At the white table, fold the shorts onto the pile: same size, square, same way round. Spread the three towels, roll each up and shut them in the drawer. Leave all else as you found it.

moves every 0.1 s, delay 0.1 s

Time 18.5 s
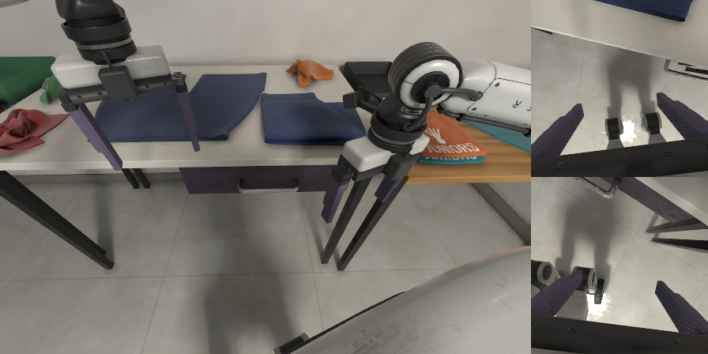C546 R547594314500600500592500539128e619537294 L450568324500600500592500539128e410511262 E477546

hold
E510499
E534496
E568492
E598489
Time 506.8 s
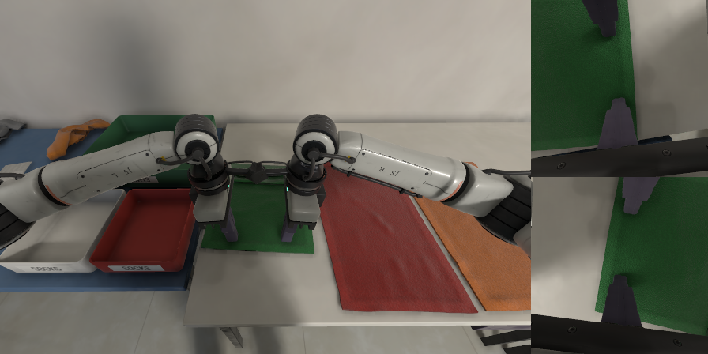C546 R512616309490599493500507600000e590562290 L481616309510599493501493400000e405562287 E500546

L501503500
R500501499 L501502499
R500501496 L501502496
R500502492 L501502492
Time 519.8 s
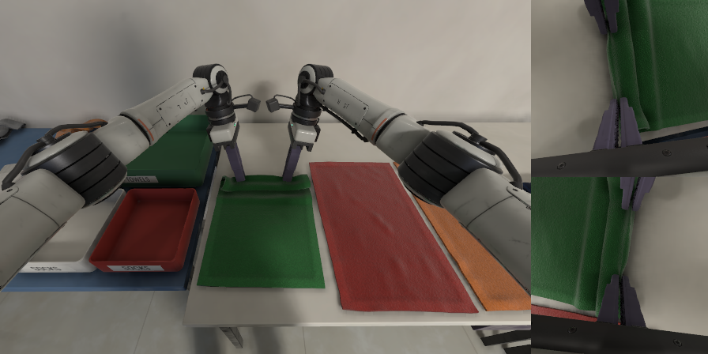C546 R516613355482597483500518598004e560550299 L483613354518597483501482402005e438551299 E500546

R500488499505500500500 L500489499505500501500
R500489498506500500500 L500489497505500500500
R500490496506500500500 L500489495506500499500
R500490495507500500500 L500490495507500500500
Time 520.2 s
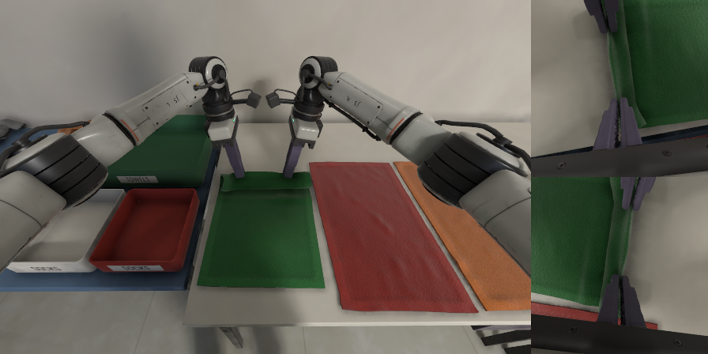C546 R516608354483598490499510599004e567551299 L483608354517598490501490400005e431551298 E500546

R500491493508500500500 L500491494507500500500
R500492492508500500500 L500492492508501500500
R500493491509500500500 L500493490509501500500
R500494489509500500500 L500494489509500500500
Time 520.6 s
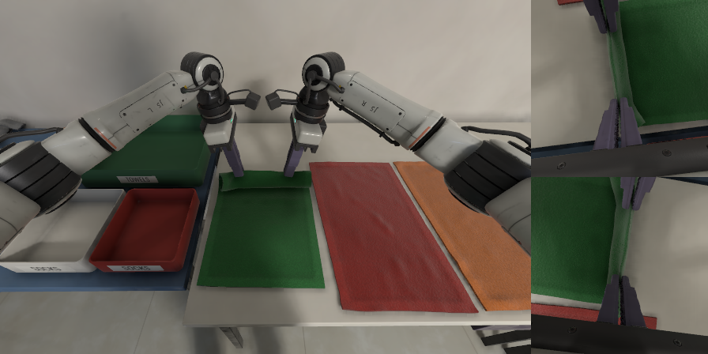C546 R516604351483599502499498600004e577553297 L483604351517599503500503400005e422553296 E500546

R500496489509500501500 L500496489509500499500
R500497489509500501500 L500498489509500499500
R500498489509500500500 L500498489509500500500
R500499489509500500500 L500499490509500500500
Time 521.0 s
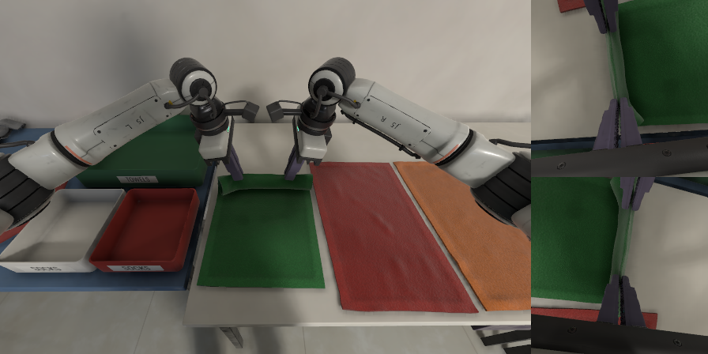C546 R516602346483597518500481598004e588555293 L483602345517597519501519402005e411556292 E500546

R500500491508500500500 L500500491508500500500
R500500494505500500500 L500500493505500500500
R500500497502499500500 L500499497502500500500
L500500499
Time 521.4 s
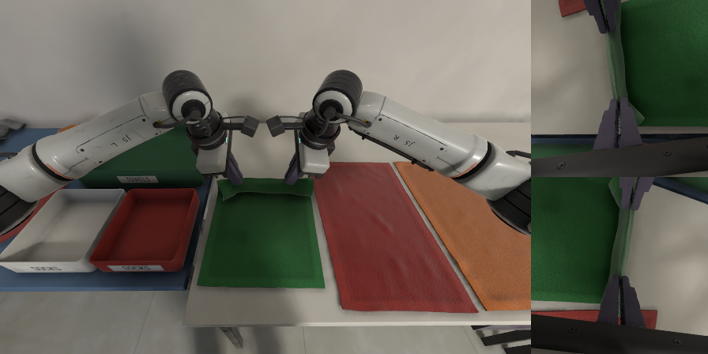C546 R516602343482595526500473596004e592557291 L483602342517595527501527404005e407557290 E500546

hold
hold
hold
R500500497503500500500 L500500498503500500500
R500500494505501500500 L500501495505500500500
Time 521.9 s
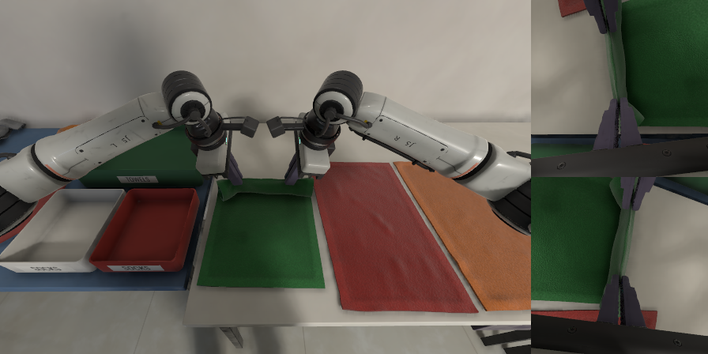C546 R516602343482595527499473596004e592557291 L483602342517595527501527404005e407557289 E500546

R500502491506501499500 L500502492507500501500
R500503490507500499500 L499502491508500501500
R500503490508500500500 L499503490508501500500
R500503490509500500500 L500503490508501500500
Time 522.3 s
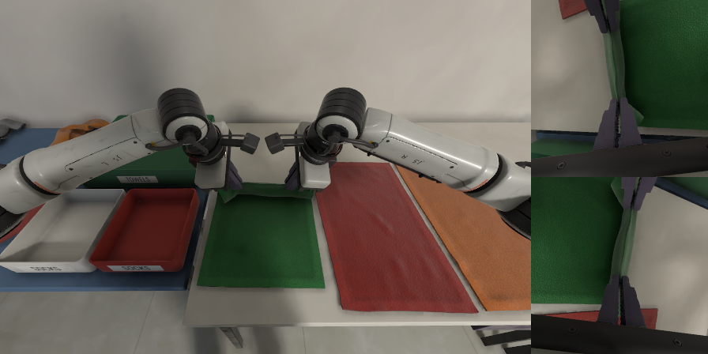C546 R516603339483592536499463593004e595558289 L483603339517591537500538407005e404559287 E500546

R500504490508500500500 L500504490508500500500
R501505490507500500500 L500505490507500500500
R501505490507500500500 L500506490507500500500
R500507490507500500500 L500506491507500500500
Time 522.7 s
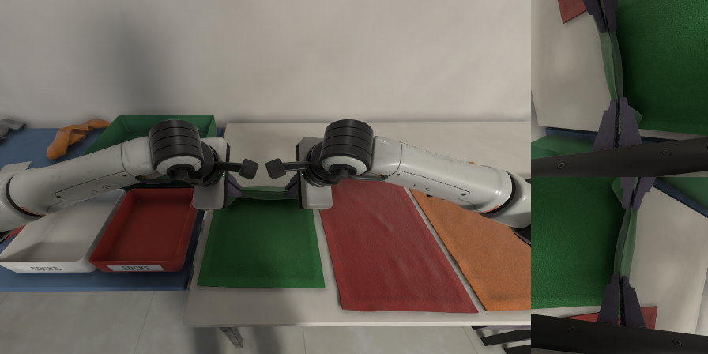C546 R516605334483586548500451587004e599562285 L483605334517586549500549413005e400562283 E500546

R500508492507500500500e502512493 L500508492507500500500
R500508493506500500500e501515492 L500508492506500500500
R500508493506500500500e501516491 L500509493506500500500e498513492
R500508494506500500500e501515491 L500508494506500500500e498516491
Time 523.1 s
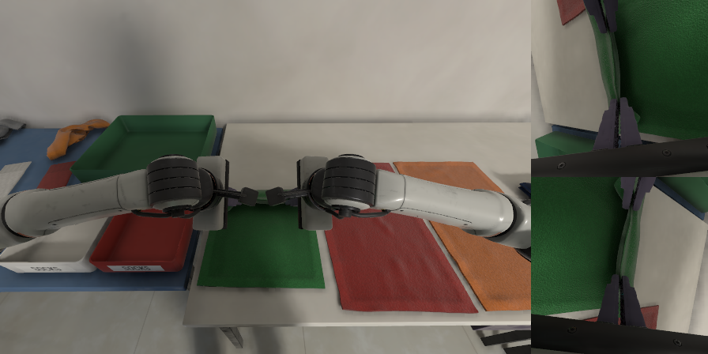C546 R516609330483581556500443582004e601568282 L483609330517581557500558418005e398567280 E500546

R500508495505500499500 L500507495505500500500e499515491
R500506497504500500500 L500505497503500500500e500512493
R499503498502500500500 L500503498
L500501499
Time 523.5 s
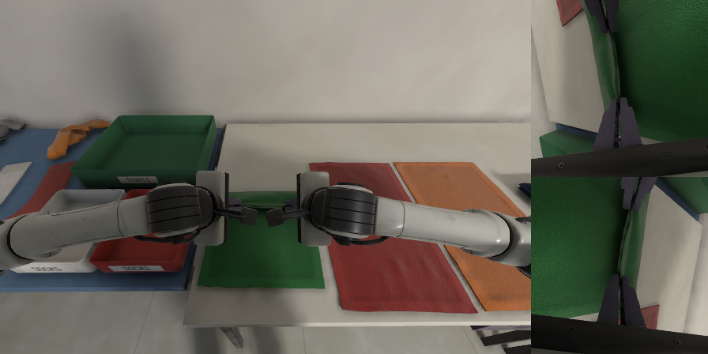C546 R516611329483577561500438579004e601572280 L483611329517578560500561421005e398572277 E500546

L500500500501500500500
hold
hold
R500500500500500500512 L499500500500500500511
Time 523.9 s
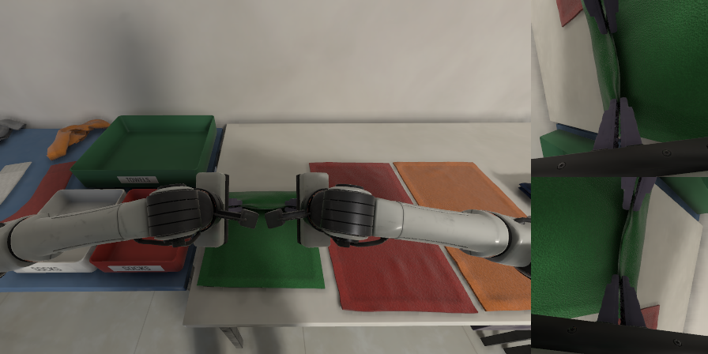C546 R516611329483577561500438579004e601572280 L483611329517577561500562422005e398572277 E500546

hold
L500500500
hold
hold
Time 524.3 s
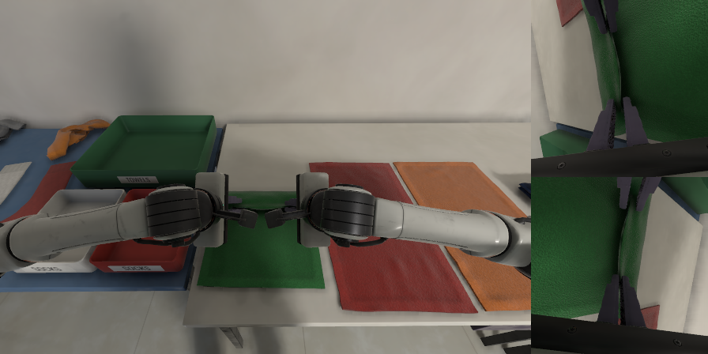C546 R516611329483578561500438579016e601572280 L483611329517577561500562422016e397572277 E500546

hold
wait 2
R502496500497499502500 L499496500497501499500
R502491499494498504500 L499491499494502497500
R502487499492497504500 L499488499491502496500
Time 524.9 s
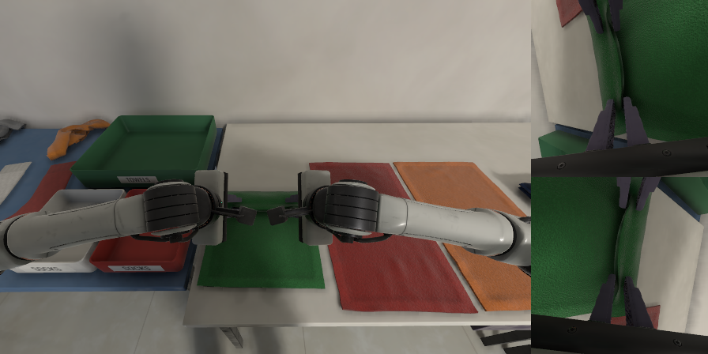C546 R516610329481579558500440580016e602571280 L482610329519579559500560420016e397571277 E500546

R501487500489497504504 L500487500489502496504
R501487504487499503500 L499487504487501498500
R500488507486500501506 L500488507486501499507
R500490509486500500500 L501489509486500500500
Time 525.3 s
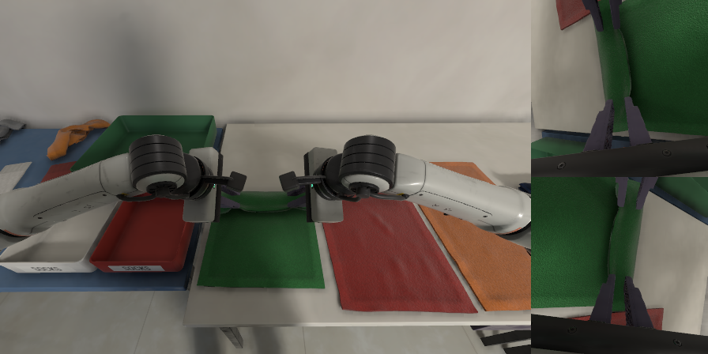C546 R517605330476586544500455589022e604566281 L482605330524587544500545411023e396567279 E500546

R500492510486500500503 L500491510486500500500
R500495510486500500500 L500495510486500500500
R499497510486499500500 L500498510485500500505
R500499510485500500500 L500499510486500500500
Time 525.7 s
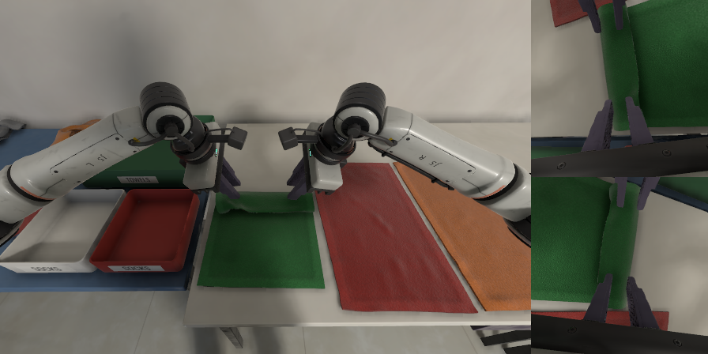C546 R516602334476594524500475597025e598562286 L482602334524594524500524403028e401562285 E500546

R500500510486500500504 L500500510486500500500
R500501510486500500500 L500501509486500500500
R501501509487500500500 L500501509487500500503
R501501507489500500500 L500501508489499500500
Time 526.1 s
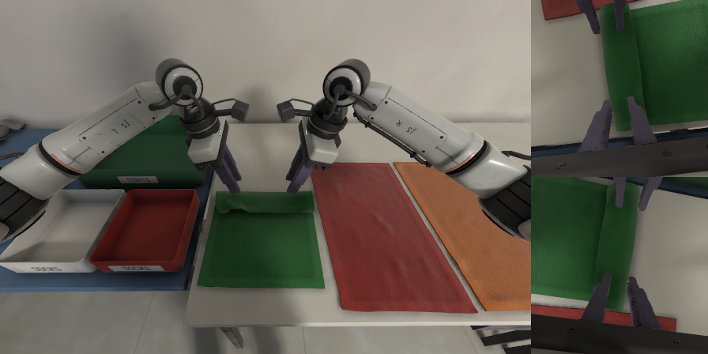C546 R516602338475597500499500600029e588558292 L482602338524597500500500400031e411558291 E500546

R500501505492500500500 L500501506492499500500
hold
R500500501
hold
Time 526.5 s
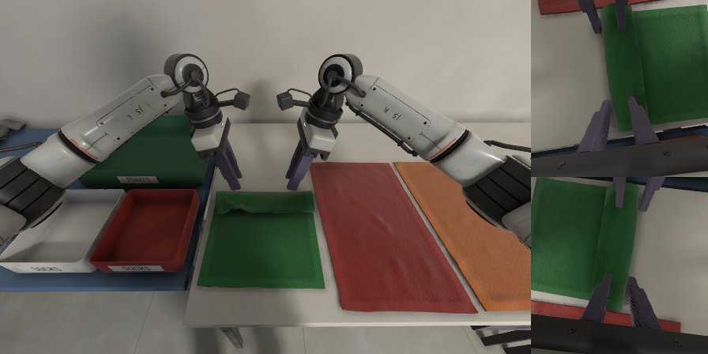C546 R516602340475597493499507600029e585557294 L482602340524597493501493400031e415557293 E500546

hold
R500501498503501499507 L499500497503500501506
R500500494507501499516 L499500494507500501514
R499500491510500499500 L500500491510500501500
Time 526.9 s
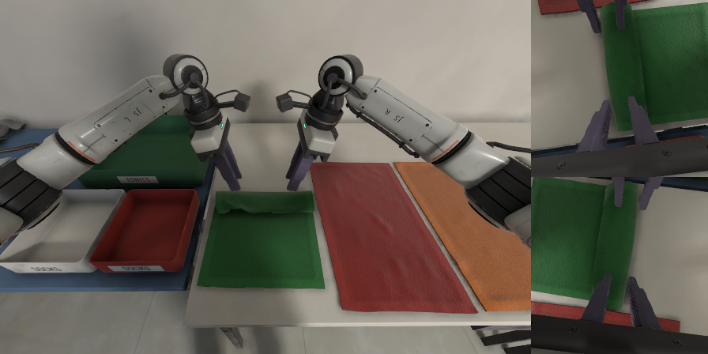C546 R516602339476597496500504600029e586557293 L482602339523597496501496400031e414557292 E500546

R500500490512500499516 L500500489512500500513
R500501490513500499500 L500500489513500500500
R500501490513500499507 L500501490513500501507
R499501490513500500500 L500501491513501501500
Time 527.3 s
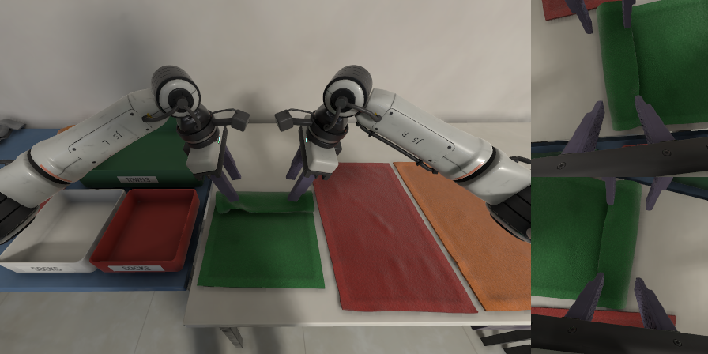C546 R516602335477596515500485599061e593559290 L482602334523596515501515401061e406560288 E500546

R500503491513500500505 L500503491513501500505
R500506492513500499500 L500507491513500500500
R500511492513500500500 L500510492513500500500
R500513495511500500500 L500513495511500500500
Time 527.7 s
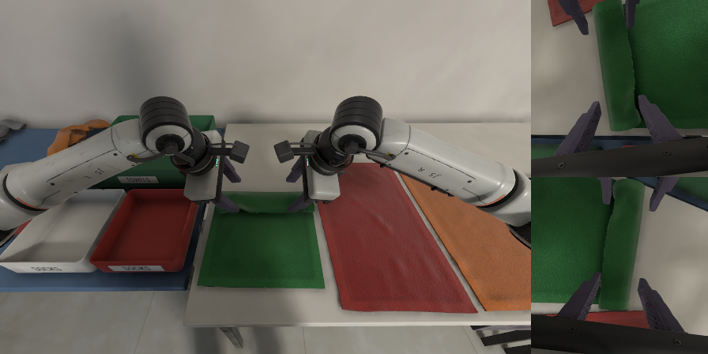C546 R516604331478591534500465594065e599562286 L482604331522591534500535406066e400563284 E500546

R500515498508500500500 L500515498508500500500e492508491
R499514500505500500500 L500514500505500500500e495505494
R500512500502500500503 L500511501502500500503
R501506501501499500500 L500506500501500500500
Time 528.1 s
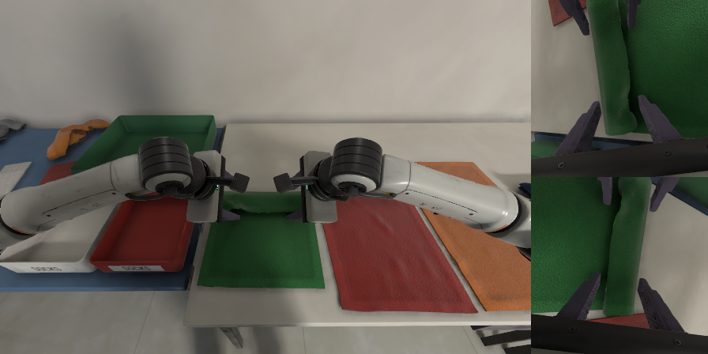C546 R516610330478587544500455589065e602567281 L482610330522587544500545411066e397567279 E500546

hold
R500500500500500500500 L500500500
L500500500500500500503
hold
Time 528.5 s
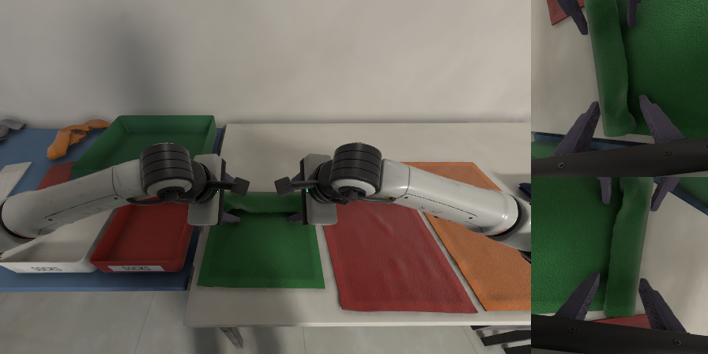C546 R516611330478587544500454589068e602568281 L482611330522587545500546411069e396567279 E500546

hold
R500500502 L500500503
R500500505 L501500506
R500500508 L501500509
R500499509 L500499510499500500500
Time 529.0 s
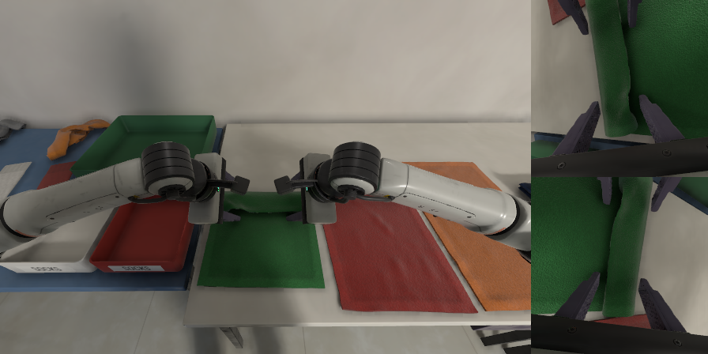C546 R516611331478587544500455589068e602568281 L482611331522587544500545411069e397567279 E500546

R500497509499500500500 L500497510
R500495510e498493505 L500496510499500500500
R500494510499500500500 L500495509
R500495509 L500495509499500500500
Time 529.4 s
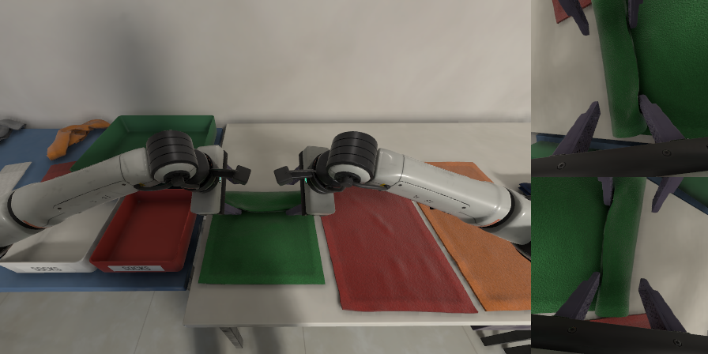C546 R516609336478587543500456590068e601565283 L482610336522588543500544410069e399566281 E500546

R500495509499500500500 L500495509499500500500
R500495509 L500495509499500500500
R500495509499500500500 L500495509499500500500
R500496509 L500496510499500500500
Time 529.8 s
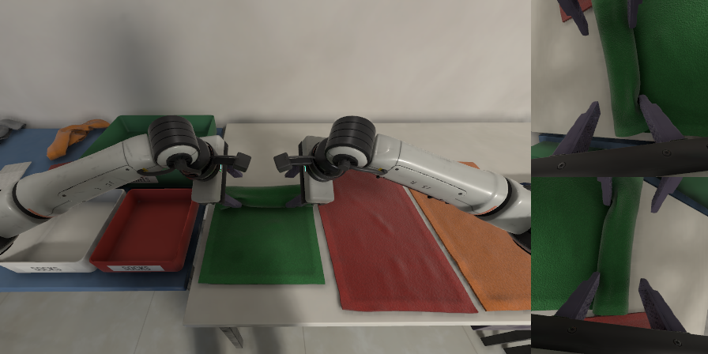C546 R516607339478588542500457590068e600564284 L482608339522588542500543410069e400565282 E500546

R500498510499500500500 L500498510499500500500
R500499510 L500499510
R500499510499500500500 L500499510499500500500
R500499510 L500499510
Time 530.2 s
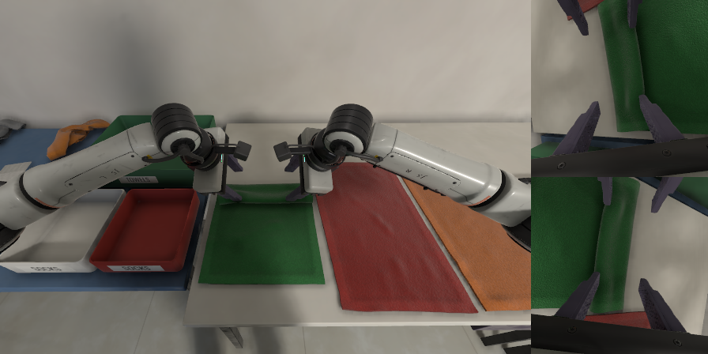C546 R516606343478589541500458591068e598563286 L482606343522589540500541409069e402564284 E500546

R500499509 L500499508
R500499506 L500499506
R500500503500500500500
R500500501 L500500501
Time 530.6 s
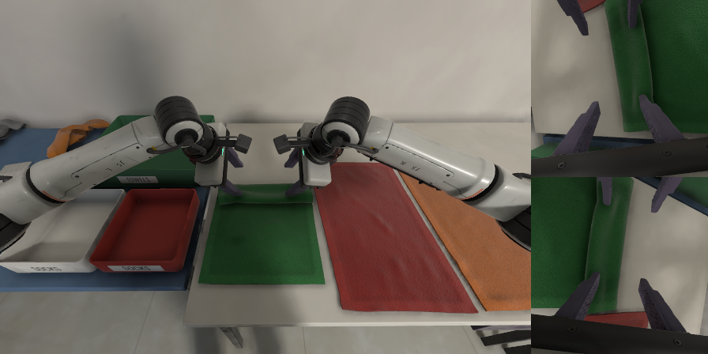C546 R516606347478589540500459591068e597562287 L482606347522589540500541409069e403563285 E500546

hold
hold
R500502500499500501500 L500503500499500500500
R500505500 L499506500
R500507501498500500500 L499507501498499500500
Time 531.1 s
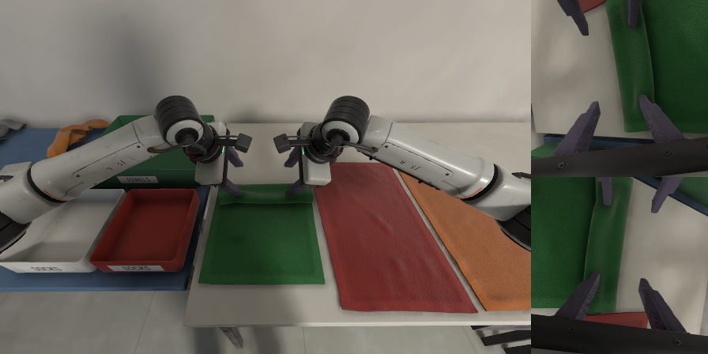C546 R516607347477589539500460592068e597563287 L482607347522589539500540408069e403564285 E500546

R500508502498500500500 L499507502498499499500
R500506505498500500500 L500505505498500499500
R500504507498500500500 L500504507
R500501509 L501501509499500500500
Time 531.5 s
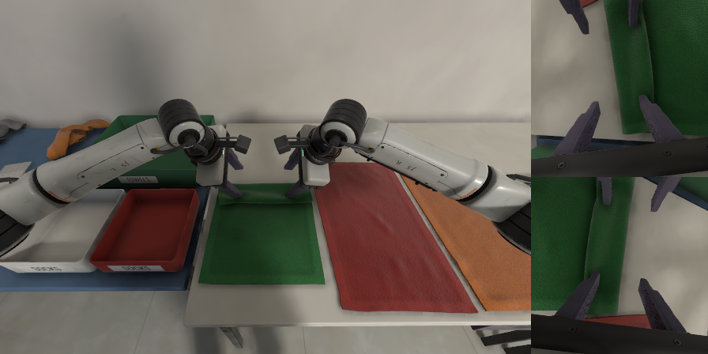C546 R516609349477590536500463593068e595563287 L482609349523590537501537407069e404564286 E500546

R500500509 L500501509
R500500509 L500500510
R500500510499500500500 L500500510
R500500510 L500500510499500500500
